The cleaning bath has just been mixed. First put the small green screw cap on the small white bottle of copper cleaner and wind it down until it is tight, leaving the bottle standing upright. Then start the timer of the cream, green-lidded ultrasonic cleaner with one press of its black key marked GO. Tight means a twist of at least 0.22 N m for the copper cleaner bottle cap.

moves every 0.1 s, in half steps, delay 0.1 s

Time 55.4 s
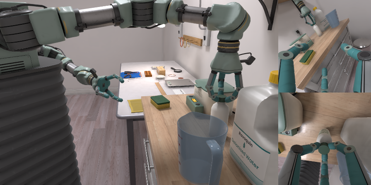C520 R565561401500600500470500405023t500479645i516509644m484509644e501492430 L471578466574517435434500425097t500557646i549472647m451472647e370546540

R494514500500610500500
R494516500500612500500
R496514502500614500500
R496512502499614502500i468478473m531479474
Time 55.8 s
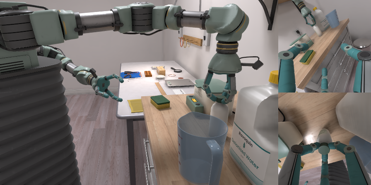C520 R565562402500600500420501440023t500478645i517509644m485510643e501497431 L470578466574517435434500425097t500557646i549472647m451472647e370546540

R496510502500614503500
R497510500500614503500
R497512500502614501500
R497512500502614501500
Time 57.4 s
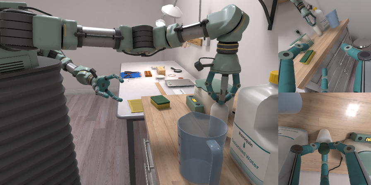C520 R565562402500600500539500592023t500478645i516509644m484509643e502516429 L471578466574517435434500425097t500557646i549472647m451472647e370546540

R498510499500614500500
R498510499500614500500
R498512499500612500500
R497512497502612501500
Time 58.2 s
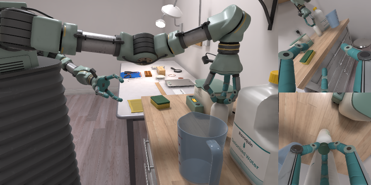C520 R566562402500600500599500485023t500478645i516509644m484509644e502523423 L471578466574517435434500425097t500557646i549472647m451472647e370546540

R496512499500612500500
R496512499500612500500
R496510499500614500500
R496510499500608500500
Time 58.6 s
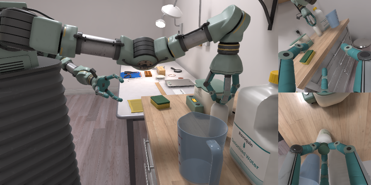C520 R565562401500600500570500428023t500478644i516509644m484509643e502527420 L470578466574517435434500425097t500557646i549472647m451472647e371546540

R496510499500578500500
hold
hold
hold
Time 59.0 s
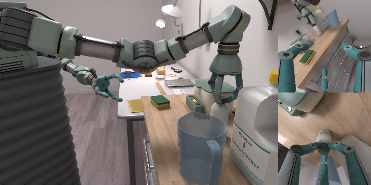C520 R565562401500600500534500406023t500478644i516509644m484509644e502529418 L470578466574517435434500425097t500557646i549472647m451472647e370546540

hold
R494498500
R490486502500496500500e499482526
R483474507500476500500e495462551
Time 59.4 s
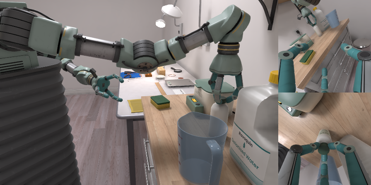C520 R565562401500600500534500406023t500478644i516509644m484509644e502529418 L471578466574517435434500425097t500557646i549472647m451472647e370546540

R471468512500450500500e488452572
R455464519498416499500t500531482i470478475e480448586
R441468525498390499500
R430478532498374499500
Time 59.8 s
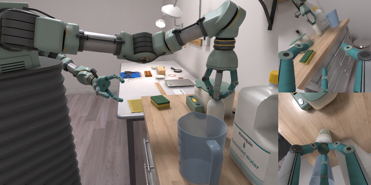C520 R561559404500600501561501421023t500478644i515509644m483508644e501522429 L471578466574517435434500425097t500557646i549472647m451472647e370546540

R426484533500368500500
R422490535499368502500
R420490537499368502500 L501496496
R419490538499368502500 L513494485
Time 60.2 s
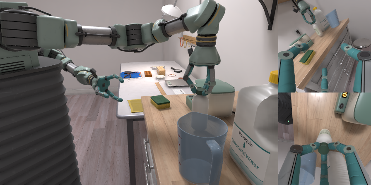C520 R549557409500600500599500484023t500478645i515509644m483508644e493515445 L471578466574517435434500425097t500557646i549472647m451472647e370546540

R419490538500368500500 L531488471
R419490538500368500500e441438568 L555484449
R419492538500368500500e435436565 L575478432
R420492537499368502500 L585476420
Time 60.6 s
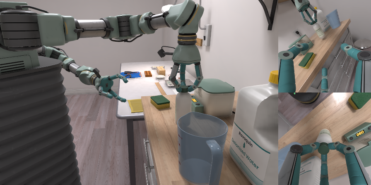C520 R536556416500600501582499557023t500478645i515509644m483508644e483506458 L477576461574517435434500425097t500557646i549472647m451472647e375546537

R420494537499368502500 L588476420
R420492537499366502500t500531481i471477475m532480475 L577478429
R419490538500366500500 L564480442
R419492538500368500500 L545486457
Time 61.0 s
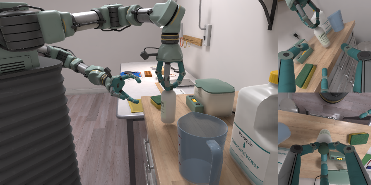C520 R523556422500600500520500598023t500478645i516509644m483508644e472495468 L492573448574517435434500425097t500557646i549472647m451472647e390547526

R420492537500372500500e429440533 L532488469
R431492533500388500500 L516492482
R442492527500410500500 L505494491
R457494519500444500500
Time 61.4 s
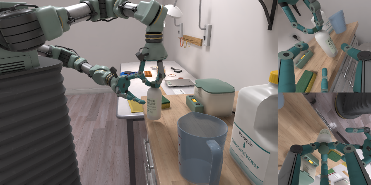C520 R511555428500600500451500587023t500478645i516508644m484508644e460485474 L498571443574517435434500425097t500557646i549472647m451472647e397545520

R468496512
R481496507
R489496504499498502500
hold
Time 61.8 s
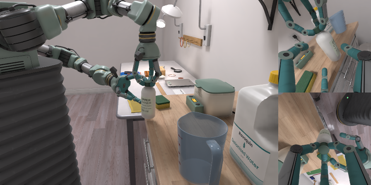C520 R506555430500600500436500577023t500478645i516508644m484508644e455482476 L498571443574517435434500425097t500557646i549472647m451472647e397545520

hold
hold
hold
hold
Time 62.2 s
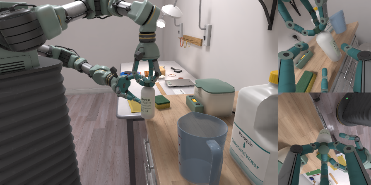C520 R506555430499600500436500576023t500478645i516508644m484508644e454482476 L498571443574517435434500425097t500557646i549472647m451472647e397545520

hold
L494498500
R498494499501500498500
hold
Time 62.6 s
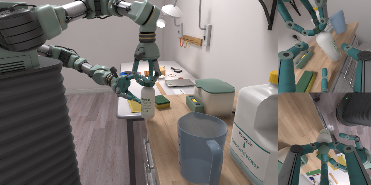C520 R506555430499600500436500577023t500478645i516508644m484508644e454482476 L498571443574517435434500425097t500557646i549472647m451472647e397545520

hold
hold
L509500487
L522502474
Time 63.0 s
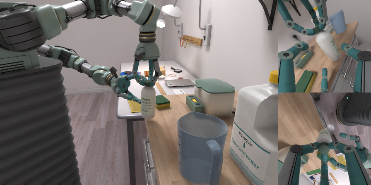C520 R506555430500600500436500576023t500478645i516508644m484508644e455481476 L498572443574517435434500425097t500557646i549472647m451472647e397546520

L538506459502500501500
L544508453
L540508458
L530506468t500495500i496502500m504502500
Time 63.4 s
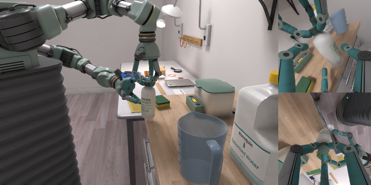C520 R506555430500600500436500577023t500478645i516508644m484508644e455481476 L504573437574518435434500425097t500557646i549472647m451472647e403544514

L518502479
L507500485i495502500m504503500
L501498490t500498500i496502500m504502500
Ri470478474m530479475 Lt500497500m503502500
